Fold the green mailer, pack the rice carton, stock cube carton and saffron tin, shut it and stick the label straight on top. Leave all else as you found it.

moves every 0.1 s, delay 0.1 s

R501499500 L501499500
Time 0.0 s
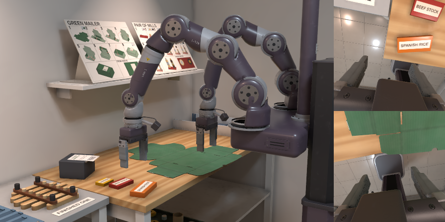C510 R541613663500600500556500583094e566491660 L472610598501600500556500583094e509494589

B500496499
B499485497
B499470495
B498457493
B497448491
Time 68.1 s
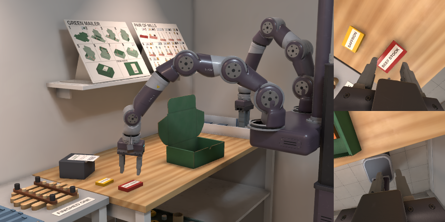C510 R593608744500600500563500577029e618491719 L466629630496599516598507483061e518523618

L501498500494517500508
L501498500493517500500
L501498501493516500508
L501498501494516500500
L501498500495516500500
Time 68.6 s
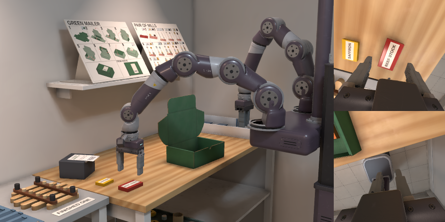C510 R593608744500600500563500577029e618491719 L466629630500600504588502452077e517524622

L501498500496510500500
hold
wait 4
L502499500
hold
L502498500
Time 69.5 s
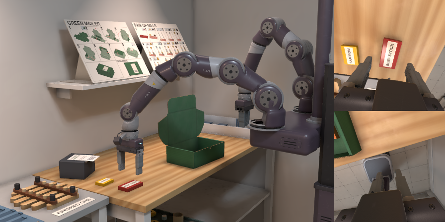C510 R593608744500600500563500577029e618491719 L466629630500600500581500442077e517525624

hold
hold
L502519500500502500500
L503538500
L503536500500501500500
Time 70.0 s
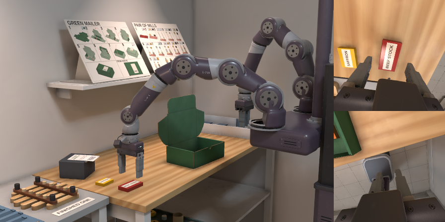C510 R593608744500600500563500577029e618491719 L466634630501600500580499441077e517527624

L501524500
L501511500
L502502500
hold
L502499500500501501470
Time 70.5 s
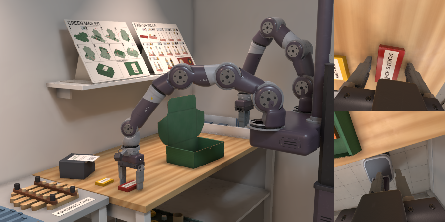C510 R593608744500600500563500577029e618491719 L467643630500600500580499440077e514535624

hold
L501499500500500500500
hold
hold
hold
L502483501
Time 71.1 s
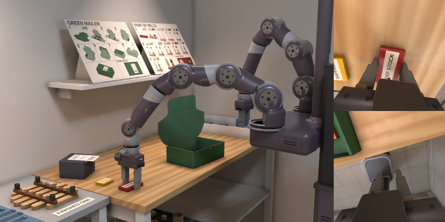C510 R593608744500600500563500577029e618491719 L467644630500600500580500440049e514535624

L505468505
L515469519
L527479533
L532484540
L532486541
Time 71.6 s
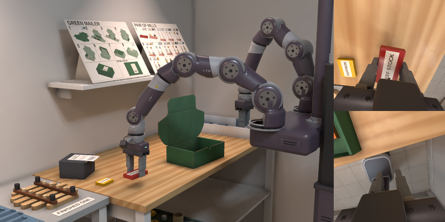C510 R593608743500600500563500577029e618491719 L472633638500600500580500440049e519524629

L532487541501501499500
L533487540
L532486540
L533486540501501500500
L533486540501502500500
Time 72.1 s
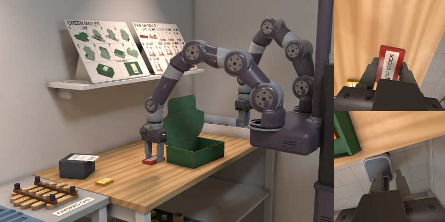C510 R593608744500600500563500577029e618491719 L489626660500600500579500439049e530514642

L533486541
L534487540500501499500
L534489540500501499500
L534491541501501499500
L533493542501501499500
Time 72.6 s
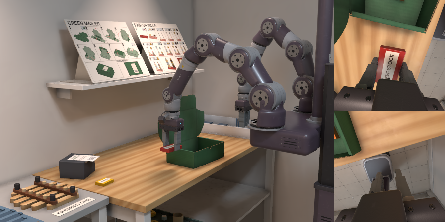C510 R593608744500600500563500577029e618491719 L507619682499600499578500437049e542508654

L532496542
L532498542
L532499542501501500500
L531500543
L530501544
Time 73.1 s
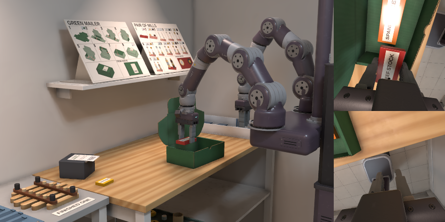C510 R593608744500600500563500577029e618491719 L524618705499600500577500436049e552510666

L528502540
L518501525
hold
L501499500
L500499499501500499500
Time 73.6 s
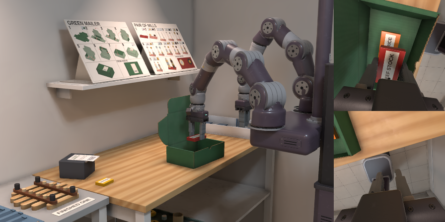C510 R593608744500600500563500577029e618491719 L534619722499600500577500436049e559515675

L500499499
hold
hold
hold
L500499499
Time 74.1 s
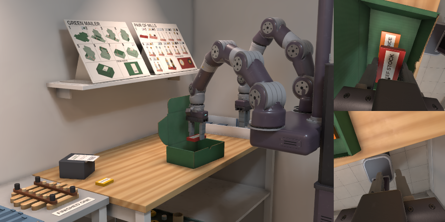C510 R593608744500600500563500577029e618491719 L534619722500600500577500436049e558515675

L499499498
hold
hold
hold
L499517501
L498534502
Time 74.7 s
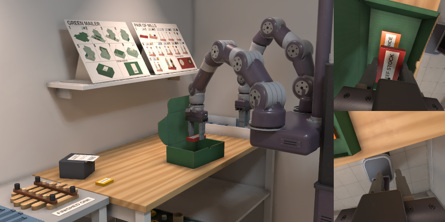C510 R593608744500600500563500577029e618491719 L534620722500600501577500436049e558515675

L499538500
L499533499
L500525499
L501515498500501501521
L501506499
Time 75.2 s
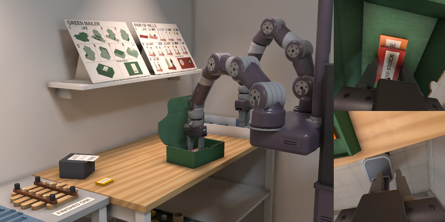C510 R593608744500600500563500577029e618491719 L533637722500600500577500436049e556528679

L501501499
hold
hold
hold
L500476499
L500453498500499500500
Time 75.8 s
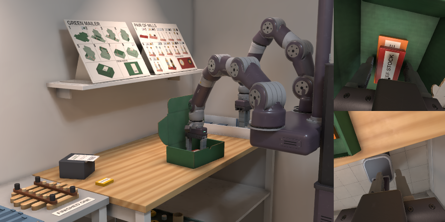C510 R593608744500600500563500577029e618491719 L533638722500600500576500436070e556530680

L497450494501497500500
L493459488501494500503
L486475480502489500500
L480491472503484500500
L477498468504482500500
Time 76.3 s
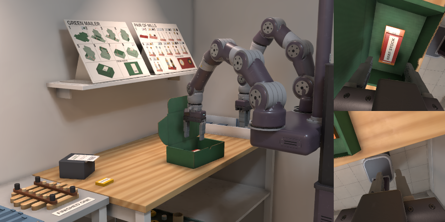C510 R593608744500600500563500577029e618491720 L530618718499600503582502443073e556513672

L475500467504482500500
L474500467504481501500
L473500467503481501503
L472500467503482501500
L470502466504482501500
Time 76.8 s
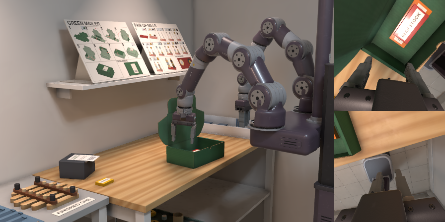C510 R593608744500600500563500577029e618491720 L516618700496599510597506476076e549508660

L467502466504482501500
L465503466504482501503
L462504466504482501500
L460504466503481501500
L459505466503481502500
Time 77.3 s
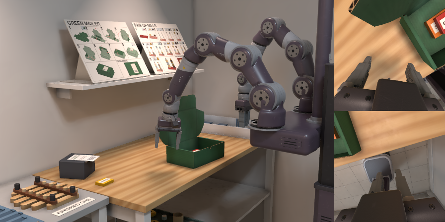C510 R593608744500600500563500577029e618491720 L498620682491598515599507511079e539508649

L459506467504482502504
L460506468504482501500
L461505469504481501500
L462504470504481502500
L463504472504482502500
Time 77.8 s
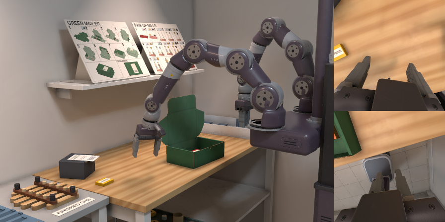C510 R593608744500600500563500577029e618491719 L476623664484597518589506546083e528515637

L465504473504482501500
L465503472504482501504
L466503473504482502500
L466503473504481502500
L467503473504481501500
